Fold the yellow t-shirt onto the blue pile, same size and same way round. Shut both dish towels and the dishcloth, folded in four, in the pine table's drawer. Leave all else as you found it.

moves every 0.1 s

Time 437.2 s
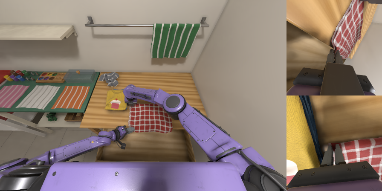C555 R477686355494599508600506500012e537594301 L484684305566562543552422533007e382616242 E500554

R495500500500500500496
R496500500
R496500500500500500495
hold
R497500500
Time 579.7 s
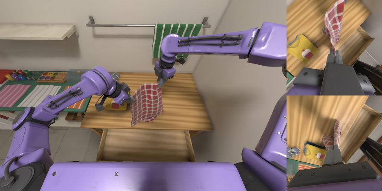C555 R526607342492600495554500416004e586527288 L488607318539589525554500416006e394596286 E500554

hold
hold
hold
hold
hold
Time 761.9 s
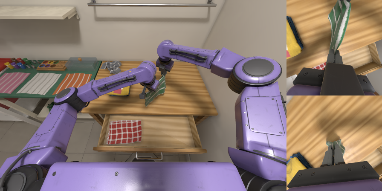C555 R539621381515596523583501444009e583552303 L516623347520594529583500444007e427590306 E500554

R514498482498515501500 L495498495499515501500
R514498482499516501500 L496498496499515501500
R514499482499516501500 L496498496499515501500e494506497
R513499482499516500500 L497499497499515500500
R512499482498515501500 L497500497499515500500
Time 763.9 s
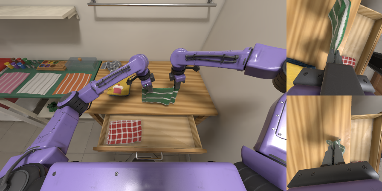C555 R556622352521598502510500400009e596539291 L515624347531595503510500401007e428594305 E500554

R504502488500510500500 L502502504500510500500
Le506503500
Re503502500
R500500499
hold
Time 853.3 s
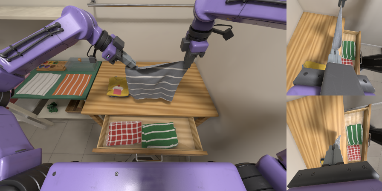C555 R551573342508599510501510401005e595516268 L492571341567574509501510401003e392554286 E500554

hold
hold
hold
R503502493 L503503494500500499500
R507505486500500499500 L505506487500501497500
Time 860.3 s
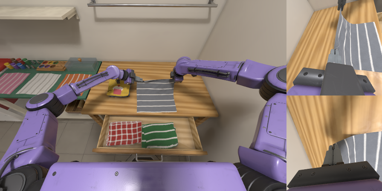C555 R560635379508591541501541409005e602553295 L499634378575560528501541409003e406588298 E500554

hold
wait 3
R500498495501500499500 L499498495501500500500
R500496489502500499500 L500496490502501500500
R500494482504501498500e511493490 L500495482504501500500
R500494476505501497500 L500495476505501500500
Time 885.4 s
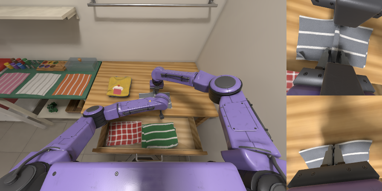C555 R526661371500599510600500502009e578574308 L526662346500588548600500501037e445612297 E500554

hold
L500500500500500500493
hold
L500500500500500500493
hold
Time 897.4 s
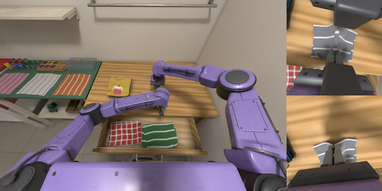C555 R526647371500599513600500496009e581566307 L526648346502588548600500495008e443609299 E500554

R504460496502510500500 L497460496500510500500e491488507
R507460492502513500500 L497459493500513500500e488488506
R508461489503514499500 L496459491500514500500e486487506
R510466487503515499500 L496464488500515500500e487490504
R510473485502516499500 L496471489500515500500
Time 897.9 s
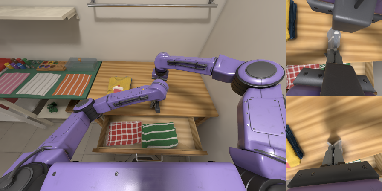C555 R529631367503599517598500479009e586555303 L524633343511588547597500477007e438605302 E500554

R511482485501516499500 L497481489500515500500
R510489485501516499500 L496488490500515500500
R510493485500516499500e508490493 L496493490499515500500
R509495485500516500500 L496494490499516501500
R509496484500515500500 L496495490499516501500e487504497
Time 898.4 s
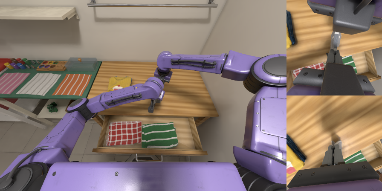C555 R533627361508598517590500457009e590548300 L523628338520588543590500457007e433603302 E500554

R508496484500515500500 L496495491500516500500
R508497483500515499500 L496496490500515500500
R508496483500516499500 L496497491500515500500
R508497482500516499500 L496497490499515500500
R508497482500516499500 L497497490499516500500e489504495
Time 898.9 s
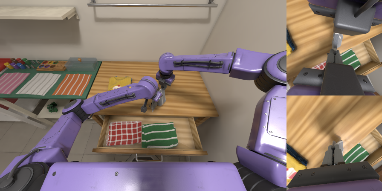C555 R537625354512598515579500439009e592544297 L521626335529588537579500439007e427604301 E500554

R507498482500515500500 L497498490499516500500e490505495
R507499482500515500500 L497498490500516500500e491505495
R507499481500515500500 L497499490500515500500e491504496
R507499481500516499500 L498499490500515500500e492503496
R506499481500516499500 L499499490499515500500e493503496
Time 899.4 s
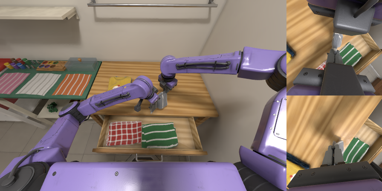C555 R539625346515598513564500423009e593539293 L520626331536588530564500423007e423606299 E500555

R505500480500516499500 L499499490499516500500e494503496
R505501480500515500500 L499500490500516500500e495503497
R505501480500515500500 L499501490500516501500e495503497
R505501479500515500500 L499501490500515500500e496503497
R505501479500515500500 L499501490500515500500e495504496
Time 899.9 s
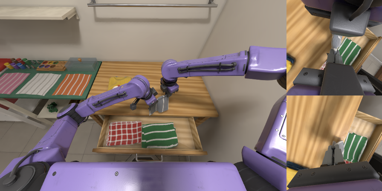C555 R541625338517598510546501411009e594535290 L520626327541589521545500411007e421607297 E500554

R504502478499515500500 L499502490500515500500e497503497
R504502478499516500500 L500503490500516500500e497504497
R504503477499516500500 L500503490500516500500e498504497
R504504477500516499500 L500503490500516500500e498504497
R503504476500515499500 L499503490500515500500e499504497
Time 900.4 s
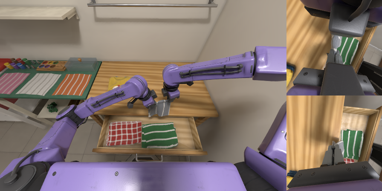C555 R543626329519598505525500403009e594531287 L520627322545589512525500403007e420609296 E500554

R503504476500515500500 L499504490500515500500e499504497
R503504476500515500500 L499505490500515500500e500504497
R503505477499515500500 L500505490500515501500e500503498
R502504480499513500500 L500505491500513501500
R501504484499510500500 L500504493499510500500
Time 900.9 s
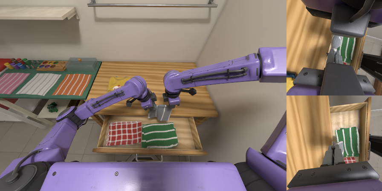C555 R544628320520598501505500400009e594528285 L519629319545589503505501400007e419611295 E500554

R501502491500506500500 L500502496499506500500
hold
hold
R500500499 L500500500
hold
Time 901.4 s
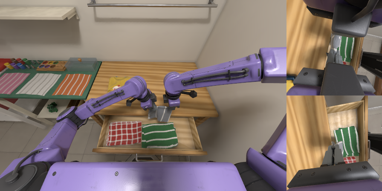C555 R544629318520598500501500400009e593527284 L519630318545589500501500400007e419611295 E500554

hold
hold
hold
L500501499
R501503496499500500500 L500503495
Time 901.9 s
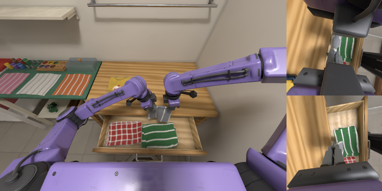C555 R544629318520598500501500400009e593527284 L519630318545589500501500400007e419611295 E500554

R501507490498500500500 L500507490498500500500
R502513483496500499500 L500512483497500501500e499508495
R502517477495500499500 L501517478495500501500e499510493
R503520474494500498500 L501519474495501502500e499511492
R503520473494500498500e499507508 L501520473494501502500e498510492
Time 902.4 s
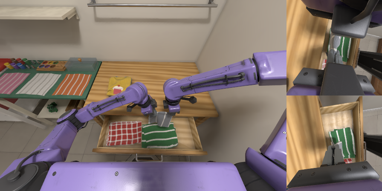C555 R545635311521598495501494400009e593528285 L520635310544590496501495400007e419614293 E500554

R502520473494500498500 L500521473494500502500e498511491
R502521473494500499500 L500521473494500501500
R501521473495500499500 L500521473494500501500
R501521473495500499500 L500520474494500500500
R501521474495500500500 L500521473494500500500e497513488
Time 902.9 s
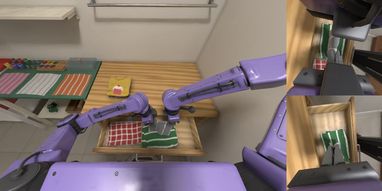C555 R546643300523597487501487401009e591531289 L520644300543589488501486401007e418618289 E500554

R501521474494500500500 L499521474495500500500e497514486
R500522474494500500500 L499522474495500500500e497514485
R500521475494500500500 L500521475495500500500e497512486
R500518479 L500518479495501500500e497510488
R501514484497500500500 L500513484
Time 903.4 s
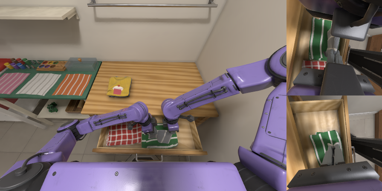C555 R546651290523595480501480402010e589536294 L520652290543588482501480402007e417623283 E500554

R501508490498500500500 L500508490
L500504495499500500500
hold
hold
R500500500
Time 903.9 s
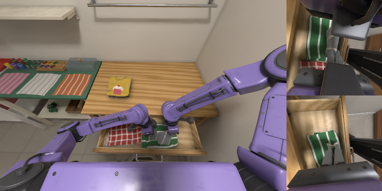C555 R546653288523595479501478402010e588537295 L520654288543588481501478402007e416624282 E500554

hold
hold
hold
hold
hold
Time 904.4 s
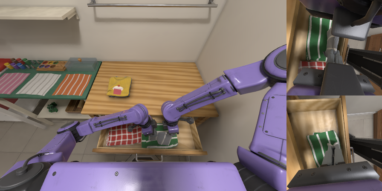C555 R546653288523595479501478402010e588537295 L520654288543588481501478402007e416624282 E500554

hold
hold
hold
hold
hold
R500504500 L499504500
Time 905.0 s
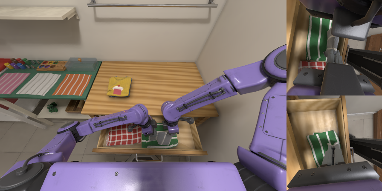C555 R546653288523595479501478402010e588537295 L520654288543588481501478402007e416624282 E500554

R500509501501500500500 L499508501501500500500
R500514502503500500500 L499513502503500500500
R500516505504500500500e493509507 L500516505505500500500
R500516509507499500500e492507507 L500516508507500500500
R500516513510500500500 L500516512509500500500
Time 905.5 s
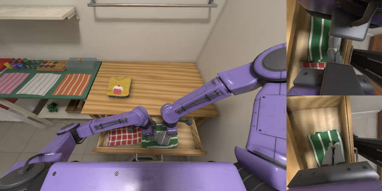C555 R546658290523596484501483401009e586540297 L520659290543589485501484401007e416626280 E500555

R500515516512500500500 L499514516511500500500e499506492
R500514518513500500500 L499514518512500500500
R500513518513500500500 L499513519513500500500
R500513517512499500500 L499513518513500500500
R500513516512500500500 L500514516513500500500
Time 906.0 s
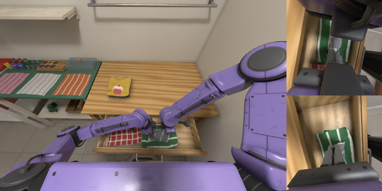C555 R546664297523597501501500400009e580540299 L520665297543590500500500400007e416627278 E500554

R500513516513500500500 L499514516513500500500
R501514515513500500500 L499514515513499500500e499505492
R500513514512500500500 L499513515513500500500e499506491
R500511512510500501500 L499511512511500500500
R500509509508500501500 L500508510509500500500
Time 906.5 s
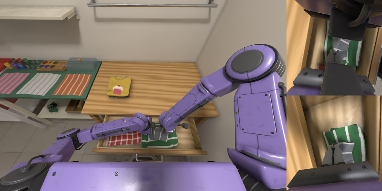C555 R546669303523596516501516401009e574543302 L520670303543589515500517401007e415629275 E500554

R500505506 L499505506
hold
hold
L500500500
hold
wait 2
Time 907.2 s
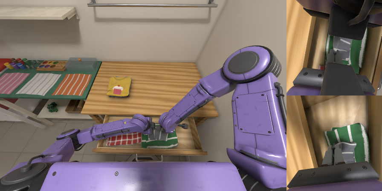C555 R545670304522596519501519402009e573544302 L520671304543589518501520402007e415630275 E500554

hold
hold
hold
hold
hold
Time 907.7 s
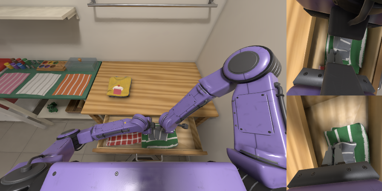C555 R545670304522596519501519402009e573544302 L520671304543589518501520402007e415630275 E500554

hold
hold
hold
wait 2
R500499503502500499500 L499499503501500500500
R501498506503500499500 L499498506503500500500
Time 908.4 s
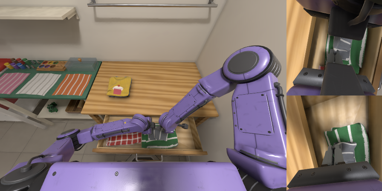C555 R545670305522595520501520402009e573544302 L520671304543588519501521402007e415630275 E500554

R500498510505500500500 L499497510505500500500
R500497513506500500500 L500497513506500500500
R500498515507500500500 L500497515507500500500
R500498515508500500500 L500498515508500500500
R500499515508499500500 L500498514508500500500e500501499
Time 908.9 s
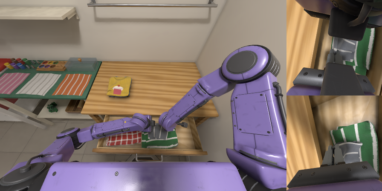C555 R545669310522593528501529404009e571544302 L520670309543586527501529404007e415629276 E500554

R500500514508500500500 L499500513508500500500
R500501513508500500500 L500501513508500500500
R501503512508500500500 L500503512508500500500
R501505511508500500500 L500505512508500500500
R501506510508500500500 L499506511508500500500
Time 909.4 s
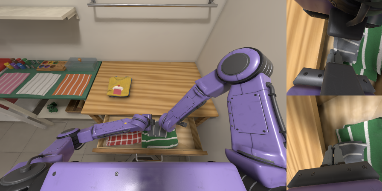C555 R545670315522590539501539408009e570546303 L520671315542583536500539408007e415629275 E500554

R500506509506500500500 L499506509506500500500
R500505506505500500500 L499505506505500500500
R500503504
hold
hold
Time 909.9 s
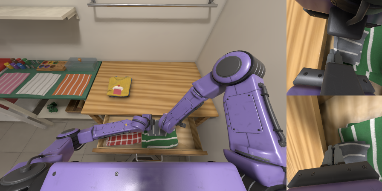C555 R545672317522587544501544410009e569548304 L520673317542581540500544410007e415629275 E500554

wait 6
R500502501 L500501501501500500500
R500504501501500500500 L500503502
R500507502502500500500 L500506503502500500500
R500509503503500500500e499512504 L500508503503500500500
R500510504504500500500e499514505 L500509503504500500500
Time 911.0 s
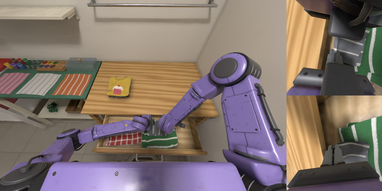C555 R545674318522587545501546411009e568550305 L520674318542580542500546411007e415629275 E500554

R500510504504500500500 L499510503504500500500
R501508503503500500500 L499509503e501503495
R501506502502500499500 L499507502502500500500
hold
L500501501
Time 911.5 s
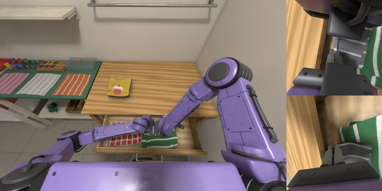C555 R545677319522585548501549413009e567555307 L520678319542579545500550413007e415631273 E500554

hold
hold
hold
R500500500500500500506
hold
R500500500500500500510 L499500500500500500510
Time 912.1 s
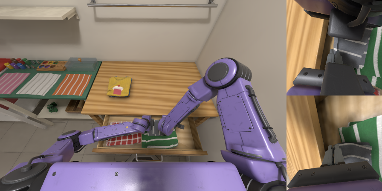C555 R545677319523585548501549413009e567555307 L520678319542579545501550413007e415631273 E500554

L500500500500500500506
hold
hold
hold
R500500500500500500492
